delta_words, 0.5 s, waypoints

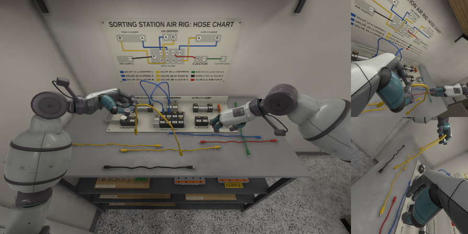R 227 488 416, 6 94 35, -100 3 8, 44, tips 21 26 153, 34 90 155, 9 90 154. L -151 355 399, 91 37 -19, -14 -17 -98, 0, tips 24 -47 134, 28 -65 136, 9 -56 79. Base. Head 0 45. Camera 665, 0 71 71, 100 0 0

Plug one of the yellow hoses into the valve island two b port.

R left 81 down 44 away 33 tipaway 0 close 1t500500500i500500500m500500500 L right 25 down 34 away 71 tipright 1t504478486i505521485m500500500 B500500500
